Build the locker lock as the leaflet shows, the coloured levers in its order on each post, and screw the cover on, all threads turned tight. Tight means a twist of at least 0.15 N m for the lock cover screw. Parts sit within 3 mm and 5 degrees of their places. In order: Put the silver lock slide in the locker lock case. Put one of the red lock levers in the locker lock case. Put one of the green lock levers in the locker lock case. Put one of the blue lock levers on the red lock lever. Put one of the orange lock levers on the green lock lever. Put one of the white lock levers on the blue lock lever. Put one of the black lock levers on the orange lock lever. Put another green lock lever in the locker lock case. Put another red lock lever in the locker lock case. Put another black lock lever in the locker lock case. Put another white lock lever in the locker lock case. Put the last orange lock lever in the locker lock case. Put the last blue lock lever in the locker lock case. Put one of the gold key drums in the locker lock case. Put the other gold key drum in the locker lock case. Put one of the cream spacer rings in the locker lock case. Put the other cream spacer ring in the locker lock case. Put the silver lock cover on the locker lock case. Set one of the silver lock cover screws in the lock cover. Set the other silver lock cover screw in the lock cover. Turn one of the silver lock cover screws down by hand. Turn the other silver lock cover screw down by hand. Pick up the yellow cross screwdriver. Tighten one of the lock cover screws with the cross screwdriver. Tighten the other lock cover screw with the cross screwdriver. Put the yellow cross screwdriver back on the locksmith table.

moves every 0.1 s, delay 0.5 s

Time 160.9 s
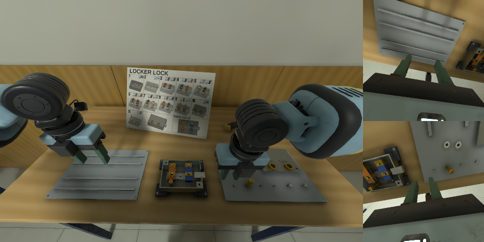C540 R544593295499600500600501499028e619532277 L437583302500600500600500499060e370539264 E500540

R504510500
hold
hold
hold
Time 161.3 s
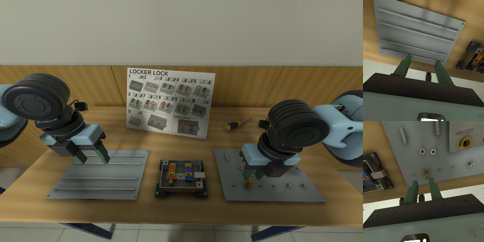C540 R557594295500600500600500499028e628533268 L437584302500600500600500499060e370539264 E500540

R500500500
hold
hold
hold
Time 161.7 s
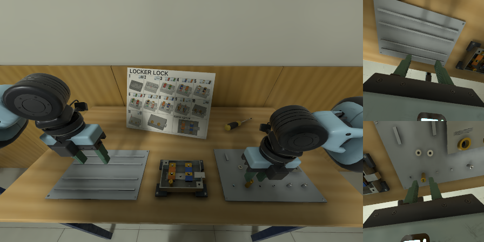C540 R558597295500600500600500499028e629535266 L437584302500600500600500499060e370539264 E500540

R500506500
R500511500500501500500
R500513499
R499511499
R499507500
R500503500500501501500
hold
R500499500500500500500
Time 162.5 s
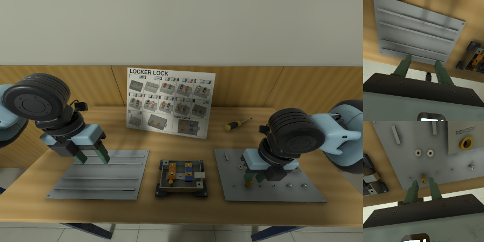C540 R558600295500600500600500498028e629537267 L437584302500600500600500499060e370539264 E500540

R500499500500500500481
R500500500
hold
hold
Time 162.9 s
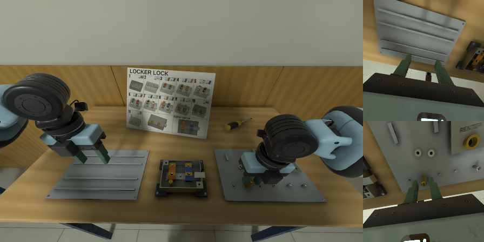C540 R558603294500600500600500498028e629538267 L437584302500600500600500499060e370539264 E500540

R500499500
R500490500500500500495
R499479500500500500504
R494474500
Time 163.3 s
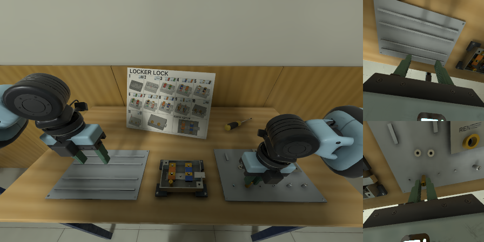C540 R558602294499600500600501497013e630538267 L437584302500600500600500499060e370539264 E500540

R488475500500500499500
R477483500e481485518
R465493500e473487526
R455499499e465492532
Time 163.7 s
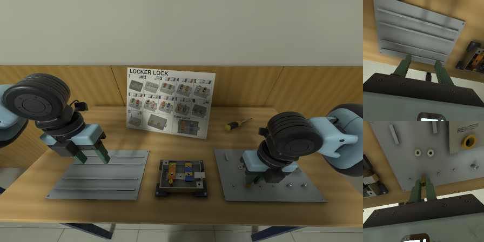C540 R558599294499600500600501497012e630537266 L437584302500600500600500499060e370539264 E500540

R449500499e458494534
R446500499e452492532
R446501499e451493528
R449501499
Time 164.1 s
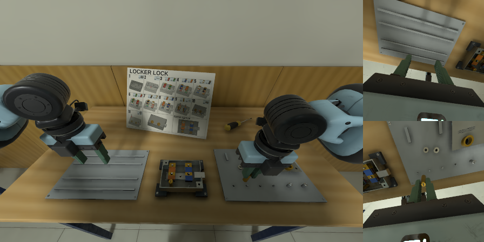C540 R551591294500600500600500497013e625532271 L437584302500600500600500499060e370539264 E500540

R456500500500500501500
R467502500
R479504500
R488507499
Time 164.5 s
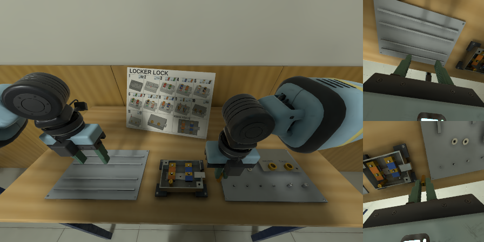C540 R525590294501600500600499497013e601527288 L437583302500600500600500499060e370539264 E500540

R494509500 L500500500
R498507500
hold
hold
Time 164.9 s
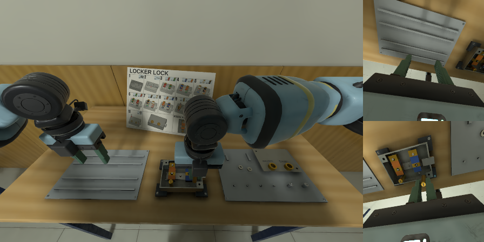C540 R510591294500600500600500497013e587528294 L437583302500600500600500499060e370539264 E500540

hold
hold
hold
hold
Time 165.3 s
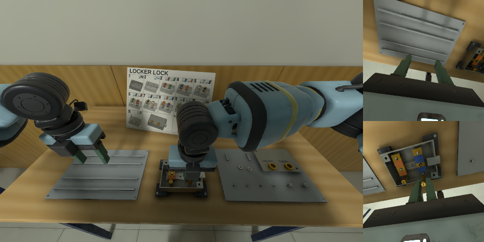C540 R509594294500600500600500497013e585529295 L437583302500600500600500499060e370539264 E500540

R500501500
R500503500
R499505500
R499505500
R500504501
R500504501
R500505500
R500505500
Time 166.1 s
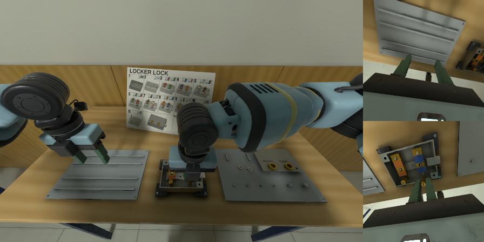C540 R509595294500600500600500497013e585530295 L437583302500600500600500499060e370539264 E500540

R500505500
R500505500e499499500
R500505500
R500505500
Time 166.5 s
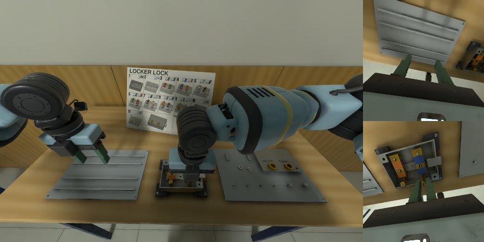C540 R508597294500600500600500497013e584531295 L437583302500600500600500499060e370539264 E500540

R500505499
R500504500
R500504500
R500505500
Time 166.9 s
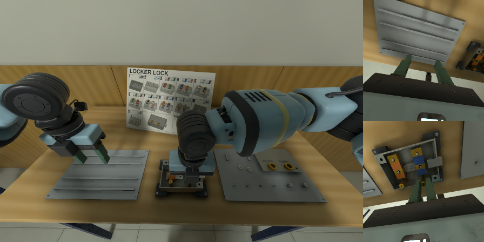C540 R509600295500600500600500497013e584532295 L437583302500600500600500499060e370539264 E500540

R500504500
hold
hold
hold
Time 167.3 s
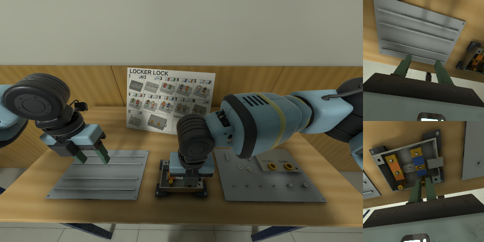C540 R509602294500600500600500497013e584533295 L437584302500600500600500499060e370539264 E500540

R500501500500500501510
R500501500500500501509
R500501500500500500500
hold
R500495500
R500487500
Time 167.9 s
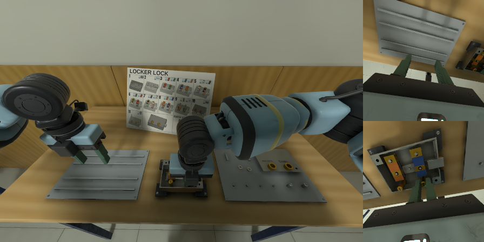C540 R508603294500600500600500497013e584534296 L437584302500600500600500499060e370539264 E500540

R503482501500500500508
R508481502
R516486504
R523493506500499500500
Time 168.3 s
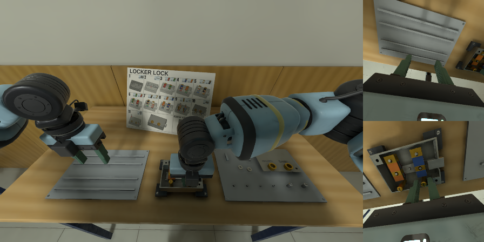C540 R509603294499600500600501497022e584534296 L437584302500600500600500499060e370539264 E500540

R531498508e529499489
R539501509e536501485
R544502510e541504481
R545503511e539504479
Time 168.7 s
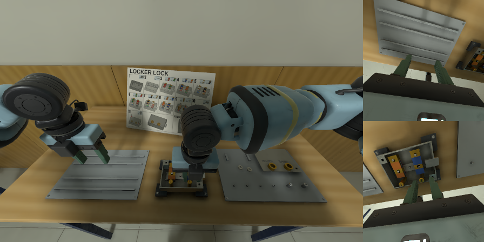C540 R511596295499600500600501497030e587531294 L437584302500600500600500499060e370539264 E500540

R540504510500499499500
R531506508
R522510505
R513512503500500500500
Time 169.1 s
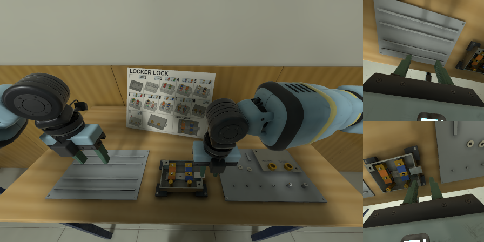C540 R528595299499600500600501498030e604531287 L437584302500600500600500499060e370539264 E500540

R507513502
R503513501
R500510500
hold
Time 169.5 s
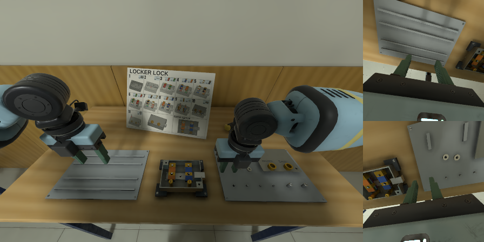C540 R542597302499600500600501499030e614533281 L437584302500600500600500499060e370539264 E500540

hold
hold
hold
hold
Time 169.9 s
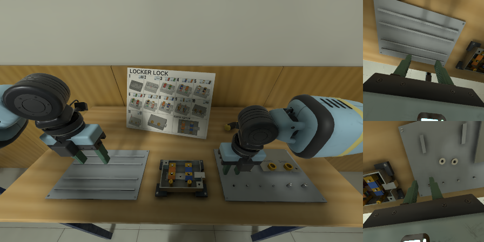C540 R545603303499600500600501499030e617536279 L437584302500600500600500499060e370539264 E500540

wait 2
R510497503500497500500
R521493505500493500500
R532489507500489500500
R538488508500487500500e525496475
R535490508500488500500e520497478
R527495506500490500500e515501483
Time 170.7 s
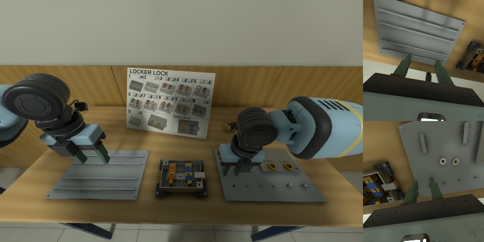C540 R546603303500600500600500501030e618537278 L437584302500600500600500499060e370539264 E500540

R518503504500493499500e509504490
R511510503e505504495
R506513502500499500500e503504497
R503512500
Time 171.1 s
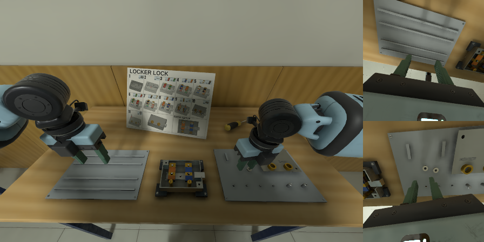C540 R561598306499600500598501518030e628536269 L437584302500600500600500499060e370539264 E500540

R501508500
hold
R499500500
hold
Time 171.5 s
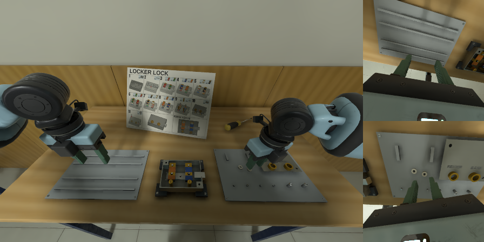C540 R566601307500600500597500525030e630537266 L437583302500600500600500499060e370539264 E500540

hold
hold
hold
R500507500500500500492
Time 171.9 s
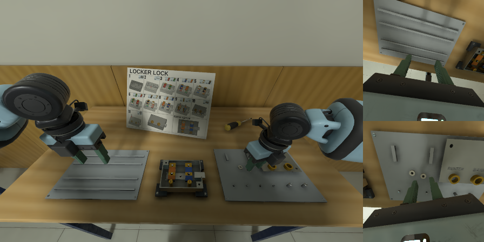C540 R567603307499600500597501525030e631538265 L437584302500600500600500499060e370539264 E500540

R501514500
R501516500500500499500
R500514500
R500508499
hold
R500500500
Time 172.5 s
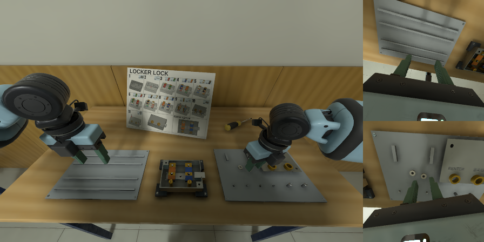C540 R567604307499600500597501525027e631539266 L437584302500600500600500499060e370539264 E500540

R500500500500500500489
hold
hold
hold
